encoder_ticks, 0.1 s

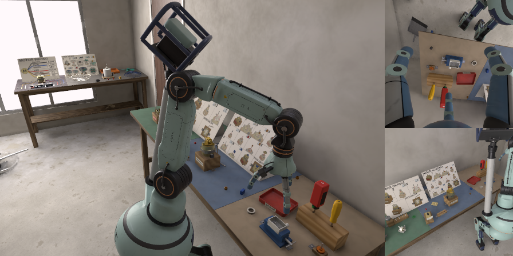R joints 37 -10 107 7 74 -128, 288 -193 313, 0 0 -100, 0 100 0, 142, tips 0 -82 147, 71 41 147, -71 41 147. Torso joints 166. Base. Camera -79 -814 865, 13 89 -43, 99 -14 1
2464,1939,3264,2126,2888,592,142,0,-82,147,71,41,147,-71,41,147,166,0,0,2048

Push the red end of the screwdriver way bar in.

2463,1939,3264,2126,2888,593,142,0,-82,147,71,41,147,-71,41,147,166,14,-18,2048
